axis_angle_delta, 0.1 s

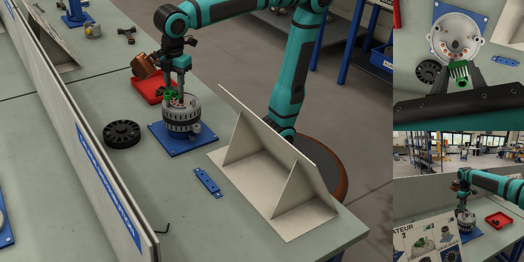R 516 103 214, 0 0 -100, -65 76 0, 39. Base. Camera 765 1186 894, -23 -76 -61, -96 29 -1

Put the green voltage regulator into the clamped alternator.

position: -1.9 -0.9 -0.1; rotation: -0.06 0.02 -1.00 8.5; gripper: 2.9
base: 0.0 0.0 0.0
